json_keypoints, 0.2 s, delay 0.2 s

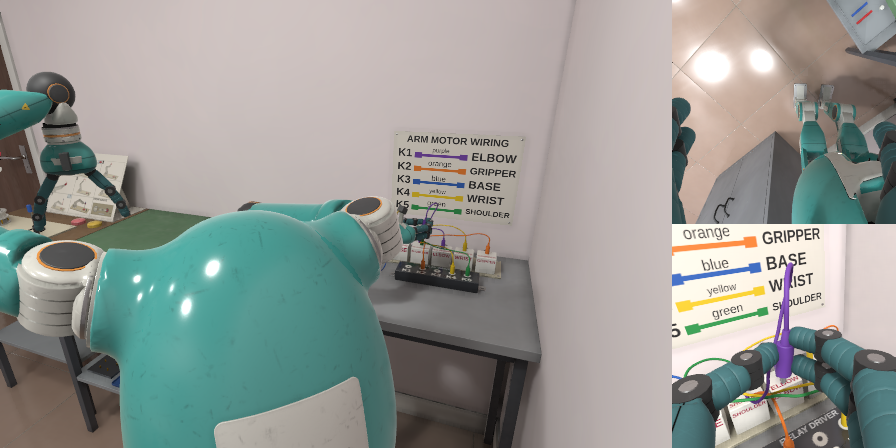R 359 -594 1020, 31 -95 -2, -95 -31 -7, 5, tips 0 -11 144, 12 11 146, -12 11 146. L 366 244 1179, 0 0 -100, 0 -100 0, 126, tips 0 75 145, 12 -74 147, -12 -74 147. Base. Camera -541 104 1453, 85 -39 -36, -42 -91 -1
{"right": {"points": [321.7, -479.6, 1022.3, 371.3, -589.6, 1020.6, 347.3, -597.5, 1018.9], "thumb": [0.0, -11.5, 144.4], "index": [11.5, 10.7, 146.3], "middle": [-11.5, 11.1, 146.4]}, "left": {"points": [366.1, 244.3, 1298.6, 366.2, 170.8, 1178.9, 366.2, 316.9, 1178.4], "thumb": [0.0, 75.1, 145.4], "index": [11.5, -74.0, 146.6], "middle": [-11.5, -74.0, 146.5]}, "base": [0.0, 0.0, 0.000]}

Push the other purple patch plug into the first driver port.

{"right": {"points": [310.0, -467.7, 963.9, 386.3, -560.8, 961.7, 369.9, -572.2, 962.5], "thumb": [0.0, 11.1, 131.8], "index": [11.5, -7.9, 137.4], "middle": [-11.5, -8.8, 137.3]}, "left": {"points": [365.6, 244.1, 1299.3, 365.9, 170.6, 1179.6, 365.9, 316.7, 1179.1]}, "base": [-0.1, -0.2, -0.001]}
